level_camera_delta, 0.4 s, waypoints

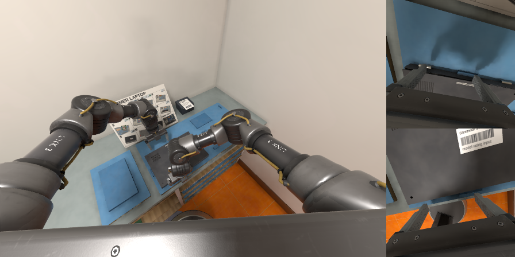R -71 708 230, -8 99 11, 81 0 58, 110. L -220 709 444, 8 99 -11, 81 0 58, 110. Base. Camera 1591, 0 78 62, 100 0 0

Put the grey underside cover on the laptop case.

R502506500500499500501 L500505497500499500500 B500500500
